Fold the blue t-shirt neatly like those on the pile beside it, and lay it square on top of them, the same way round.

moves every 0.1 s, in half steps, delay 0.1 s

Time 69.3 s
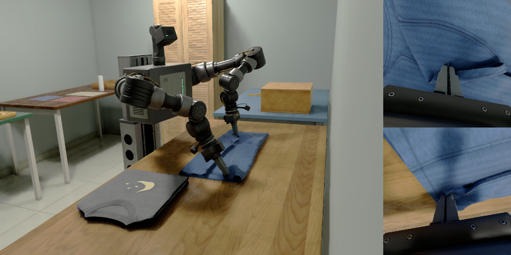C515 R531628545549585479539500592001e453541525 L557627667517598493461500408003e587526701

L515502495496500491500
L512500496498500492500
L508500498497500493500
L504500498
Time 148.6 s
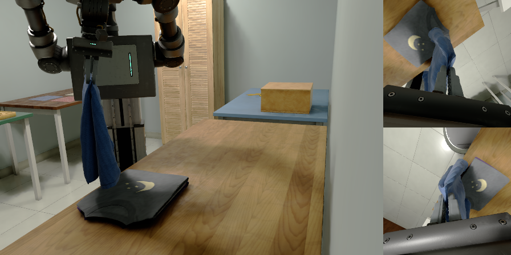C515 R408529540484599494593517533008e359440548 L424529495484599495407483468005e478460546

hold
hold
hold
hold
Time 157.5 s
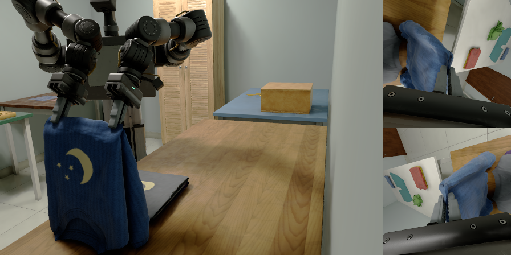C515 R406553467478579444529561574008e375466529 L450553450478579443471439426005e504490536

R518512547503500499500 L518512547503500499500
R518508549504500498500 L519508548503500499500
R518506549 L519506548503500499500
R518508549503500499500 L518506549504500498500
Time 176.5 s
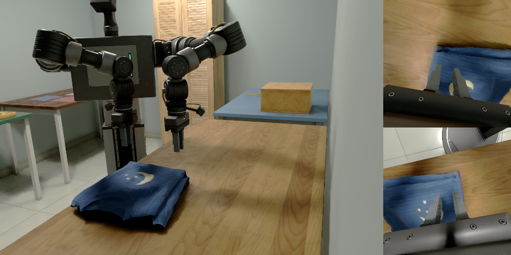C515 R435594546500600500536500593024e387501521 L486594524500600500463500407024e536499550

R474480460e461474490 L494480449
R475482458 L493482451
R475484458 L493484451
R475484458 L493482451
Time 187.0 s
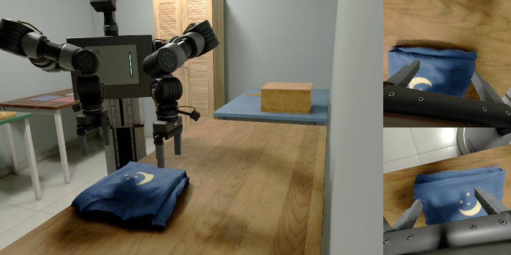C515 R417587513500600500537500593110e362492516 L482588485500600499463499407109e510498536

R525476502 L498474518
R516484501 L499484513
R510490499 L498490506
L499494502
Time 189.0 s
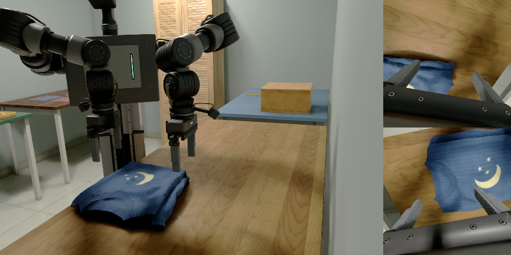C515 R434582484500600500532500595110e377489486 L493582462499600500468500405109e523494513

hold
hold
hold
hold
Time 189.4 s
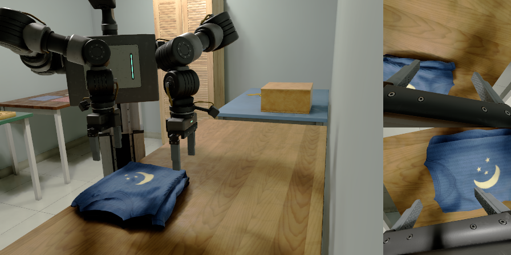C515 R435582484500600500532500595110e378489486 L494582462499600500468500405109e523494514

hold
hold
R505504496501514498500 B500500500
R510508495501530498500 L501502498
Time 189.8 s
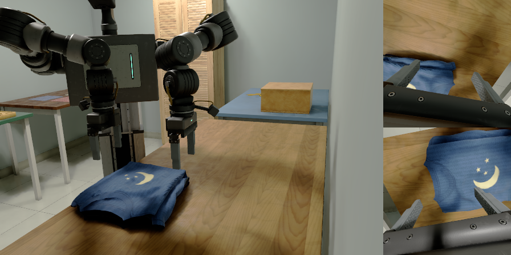C515 R434581484500600500531500595110e378489486 L494582463500600499468499405109e523494514

R510508495499536497500
R510508495499536497500 L499500502
R510508495500538496500 L500502500501500503500
R512510496502538497500 L501504498
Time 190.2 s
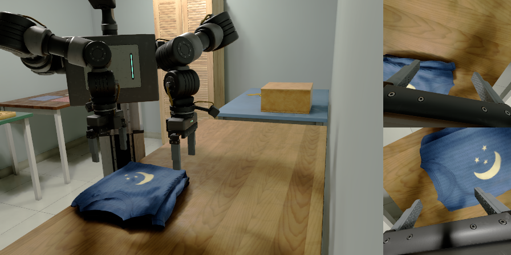C515 R437583483502600500552499585110e378492485 L494582463500600499468499405109e523494514

R511508493499536497500 L501506498
R511508493499536497500 L499506497501502503500
R512508496500536496500 L498506499
R512510496500536496500 L500506500502500504500
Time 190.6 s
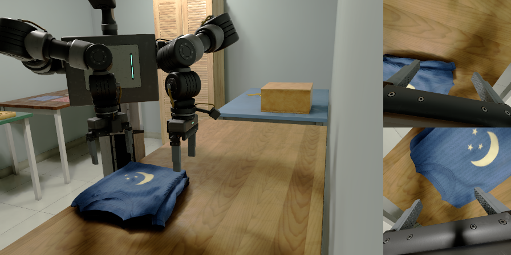C515 R439585482504600499573498568110e379495484 L494583462498600500468499405109e524495514

R511510493499536497500e506502502 L501506498
R511510493501536498500e510494504 L501508498502500504500
R510508495502536497500e508498503 L501508498
R510508495500536496500 L501508498501502503500
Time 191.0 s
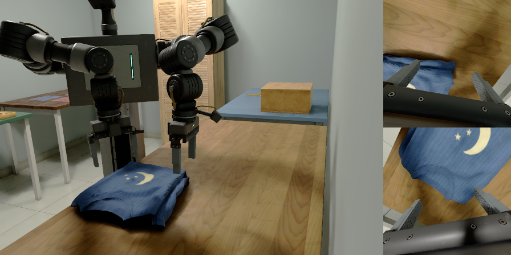C515 R441587480506600498589495546110e380497484 L494585462495600501467500405109e523496514

R510510495499536497500 L499506497501502503500
R511510493499536497500 L498506496502500504500
R511510493502536497500 L499506497502500504500
R511508493503536495500 L501508498
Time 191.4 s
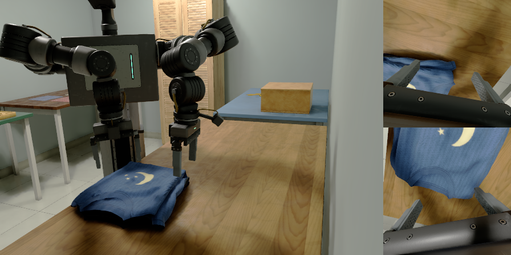C515 R444589479508600497598493521110e382499484 L494586462493600503467500406109e523498513

R512508496503536495500 L500508500500502504500
R510510495503536495491 L498506499
R511510493503536495500 L499506497502500504500
R510510495503534495485 L499508497502500504500
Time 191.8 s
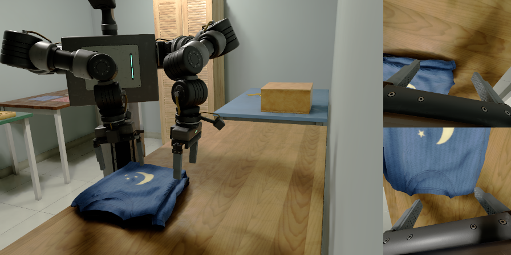C515 R446591478510599497599490494110e382503484 L494588461490599503466500406109e524499513

R510510495502534497500 L501508498
R511510493502536497493 L501506498501500503500
R515510495503536495500 L501506498502500504500
R513510494503536495494 L499508497502502504500
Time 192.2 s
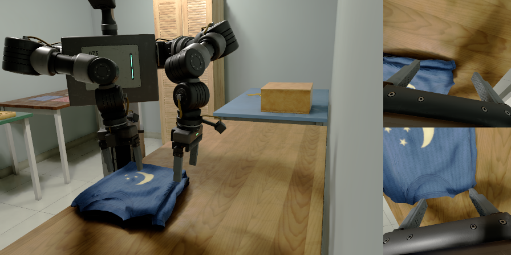C515 R448593476512599496594487469088e383507484 L494589461488599504466500406109e523501513

R511510493503536495500 L499508497501502503500
R510512495503536495493 L498508499501500503500
R510512495503536495500 L500506500501500506500
R512512496503536495494 L501506498
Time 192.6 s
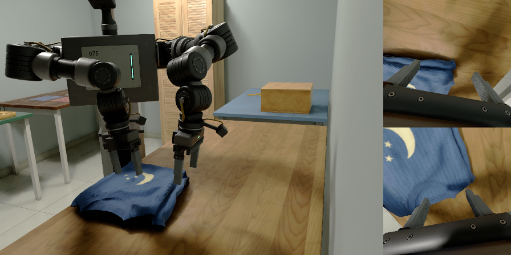C515 R451596475514599495582485445075e383511484 L494591460486599506465500406109e523502512

R512512496505536496500 L501506498501502503500
R511512493505534496493 L499508497501502503500
R511512493505534496500 L499508497502500504500
R511512493503536495494e508510503 L499506497502500504500
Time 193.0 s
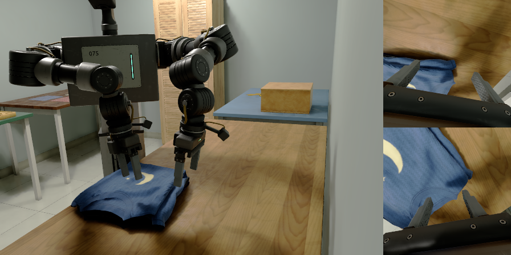C515 R454598474516599494565485425062e385515484 L494592460483598506464500407109e523504512

R510514495506536494500 L501506498
R510514495506536494494 L500508500501500503500
R510516495506534494500 L498508499502500504500
R513514494506534494493 L499506497
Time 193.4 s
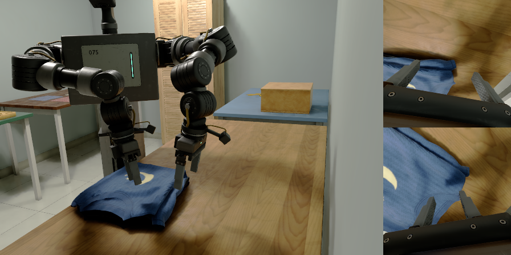C515 R456601472518598494542487410050e386519485 L494594459481598508464500407109e522505511

R513516494506536494500 L499506497501502503500
R511514493506536494494 L501506498500502504500
R510516495506534494500 L501506498
R510516495506534494496 L501506498501500503500
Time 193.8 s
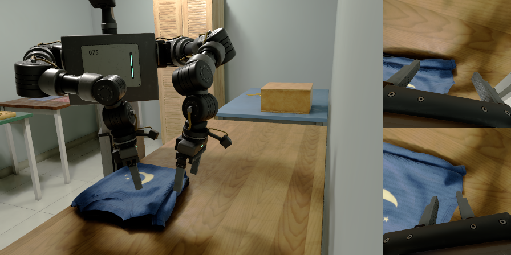C515 R458605471520598493517490402037e387523486 L494595459478597509463500407109e521506511

R512518496506536494500 L498504499
R511516493506536494500 L498504499502500501500
R511516493506536494500 L500502500502500501500
R510518495506536494500 L500502500
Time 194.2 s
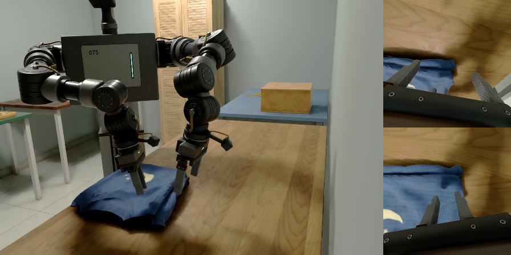C515 R461608470522597492491494401033e388528487 L494597458477597509463500407109e520508511

R510518495506534494500
R510516495506532494500
R507510497502522497500
hold
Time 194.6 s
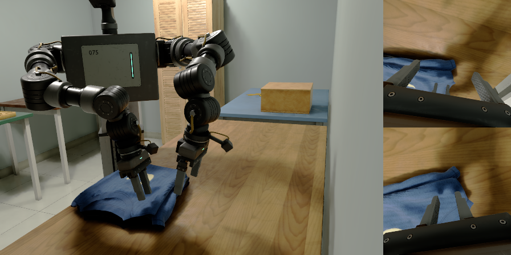C515 R463612468524597491466499406033e389532488 L494597458476597510463501407109e520508510

R500500500
hold
L500500500
R500504500
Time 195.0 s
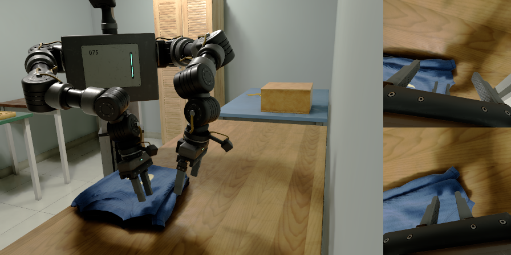C515 R463612468524597490463499407033e390533488 L494597458477597510463501407109e520508510

R503510499
R504516500
R504518500501500498500
R504520500
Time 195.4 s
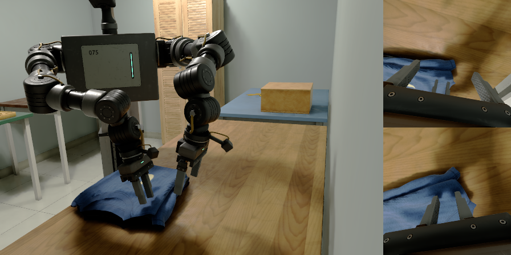C515 R464615468524597490463499407033e390534489 L494597458477597510463501407109e520508510

R503522499
R506522499500498500500
R506520499
R504516500
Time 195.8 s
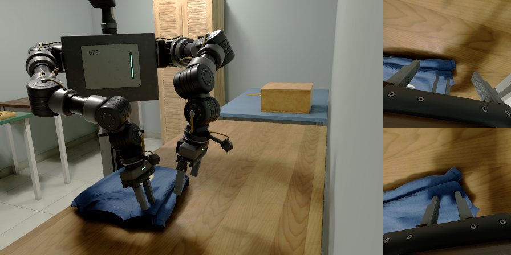C515 R465619468524597491464500407033e392537490 L494597458477597510463501407109e520508510

R503514499
hold
hold
hold
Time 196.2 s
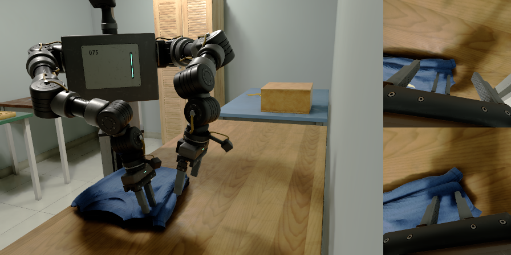C515 R465622468524597491464500407033e393538491 L494597458477597510463501407109e520508510

hold
hold
R502502501
R502504501
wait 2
R500502500
hold
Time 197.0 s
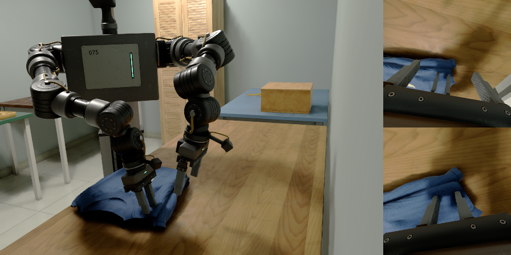C515 R466622468524597491464500407033e393539491 L494597458477597510463501407109e520508510

R500502500
R501502498
hold
R500502500500500500495
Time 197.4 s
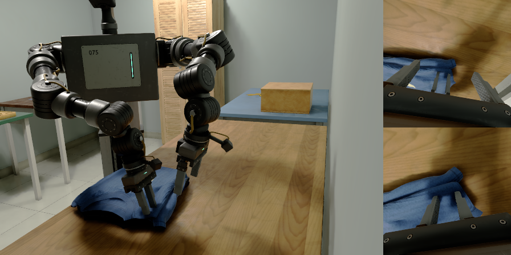C515 R466623468524597491464500407033e393539492 L494597458477597510463501407109e520508510

R500504500
hold
hold
R502502501500500500495
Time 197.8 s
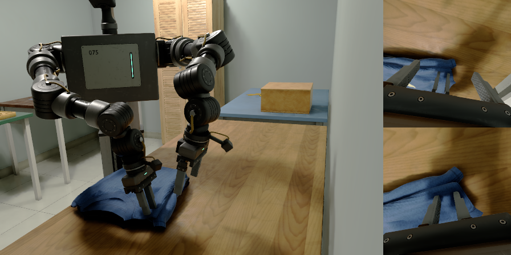C515 R466623468524597491464500407028e393539492 L494597458477597510463501407109e520508510

hold
R500502500
R501502498
hold
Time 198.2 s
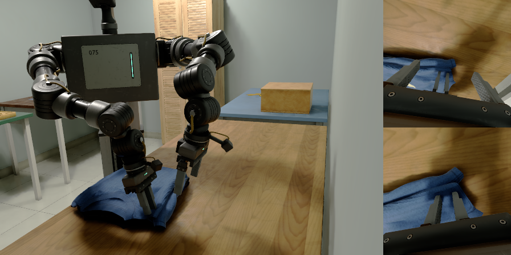C515 R466623468524597491464500407023e394539492 L494597458477597510463501407109e520508510

R502502501
R500504500
hold
hold
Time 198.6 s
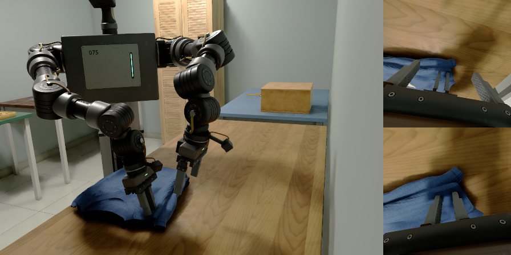C515 R466624468524597491464500407023e394539492 L494597458477597510463501407109e520508510

R500502500
hold
R501504498
hold
R502502501
R500502500
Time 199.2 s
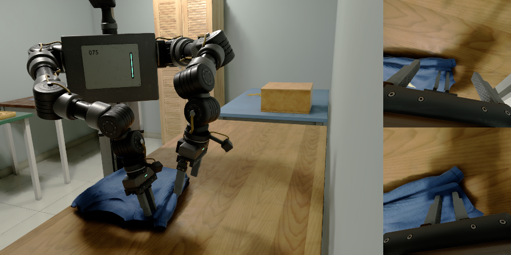C515 R466625468524597491464500407023e394540492 L494597458477597510463501407109e520508510

hold
R501504498
hold
hold
R500502500
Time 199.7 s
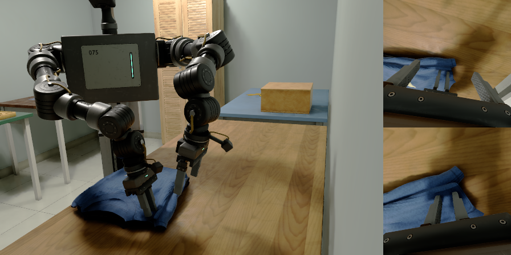C515 R466625468524597491464500407023e395540493 L494597458477597510463501407109e520508510

hold
R500504500
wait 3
R501504498
hold
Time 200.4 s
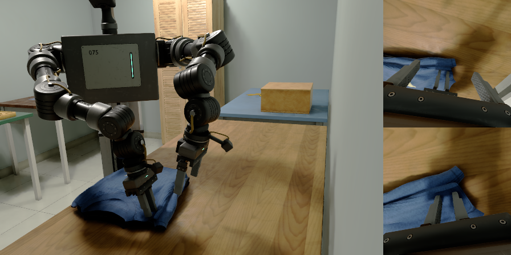C515 R466625468524597491464500407023e395540493 L494597458477597510463501407109e520508510

hold
hold
R500504500
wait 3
R502504501
hold
R500504500
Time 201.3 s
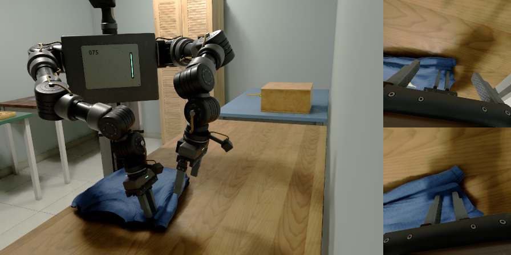C515 R467626468524597491464500407023e395540493 L494597458477597510463501407109e520508510

hold
R500504500
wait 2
R500504500
hold
R501506498
hold
R500504500
hold
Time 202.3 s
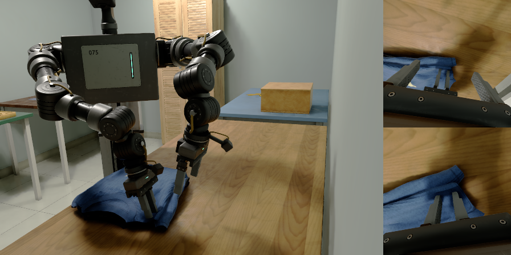C515 R467626467524597491464500407023e396541493 L494597458477597510463501407109e520508510

hold
hold
R500506500
hold
R500504500500500500495
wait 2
R500506500
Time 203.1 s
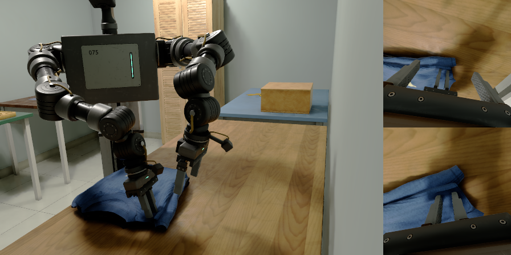C515 R467626468524597491464500407019e395541493 L494597458477597510463501407109e520508510

R500506500500500500494
hold
hold
hold
R498504499500502500494
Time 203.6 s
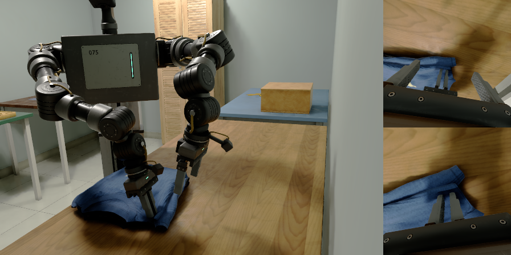C515 R467626468525597491464500407013e395541493 L494597458477597510463501407109e520508510

R498504499500502500494
R500506500499500502495
hold
R500504500500500500500
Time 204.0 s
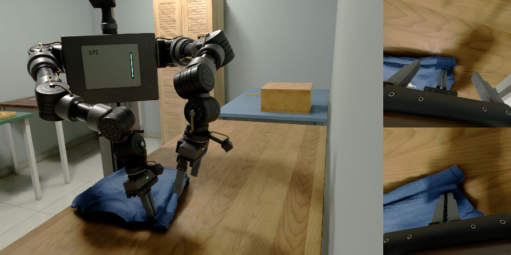C515 R467626467524597490464500407004e396541493 L494597458477597510463501407109e520508510

R498504499
hold
hold
R500506500
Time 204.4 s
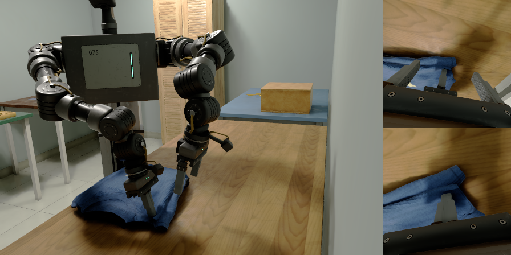C515 R467626467525596490464500407000e395541493 L494597458477597510463501407109e520508510

hold
hold
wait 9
R497498501
R497494501
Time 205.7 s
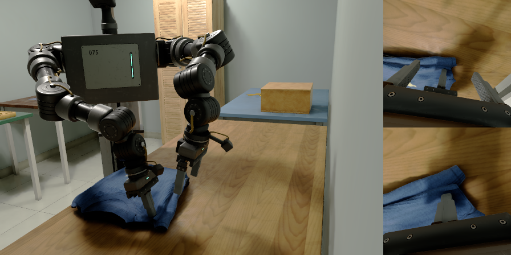C515 R467627467524596491464500407000e396541493 L494597458477597510463501407109e520508510

R496490502
R495486504499500502521
R493480503
R495478504500500500540
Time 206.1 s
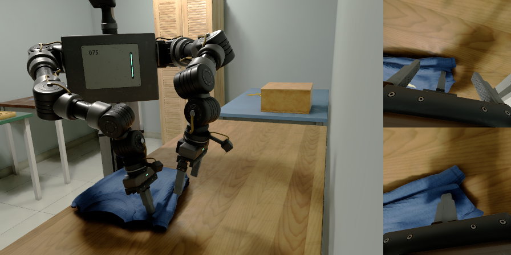C515 R466624468524597490464499407000e394540492 L494597458476597510463501407109e520508510

R494478506500500500540
R494480506500500500529
R495484504
R498488503
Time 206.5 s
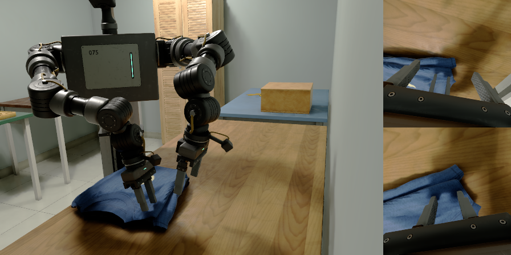C515 R465619469524597490463499407042e392538491 L494597458477597510463501407109e520508510

hold
R500498500
R500504500
R503508499
